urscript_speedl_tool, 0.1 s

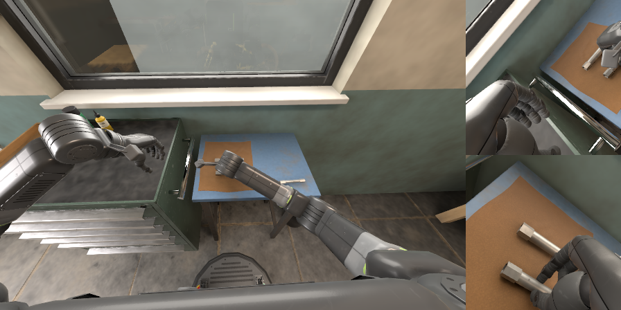R -22 580 399, 0 100 0, 3 0 100, 3, tips 15 34 124, 16 59 125, 7 45 63, -10 42 56, -22 41 51. L -250 392 306, 0 100 0, -28 0 -96, 40, tips 15 -19 124, 21 -74 125, 4 -74 125, -12 -75 122, -27 -77 109. Base. Head -3 49. Camera 599, 0 76 65, 100 0 0

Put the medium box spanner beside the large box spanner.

speedl(in_tool([0.000, 0.000, 0.000, 0.00, 0.00, 0.00]), a=5) # right
rq_move(255) # right
set_thumb([0.000, 0.000, 0.000]) # right
set_index([0.000, 0.000, 0.000]) # right
set_middle([0.000, 0.000, 0.000]) # right
set_ring([0.000, 0.000, 0.000]) # right
set_little([0.000, 0.000, 0.000]) # right
speedl(in_tool([0.000, 0.000, 0.000, 0.00, 0.00, 0.00]), a=5) # left
rq_move(150) # left
set_thumb([0.000, 0.000, 0.000]) # left
set_index([0.000, 0.000, 0.000]) # left
set_middle([0.000, 0.000, 0.000]) # left
set_ring([0.000, 0.000, 0.000]) # left
set_little([0.000, 0.000, 0.000]) # left
set_base([0.000, 0.000, 0.00])
set_head([0.00, 0.00])
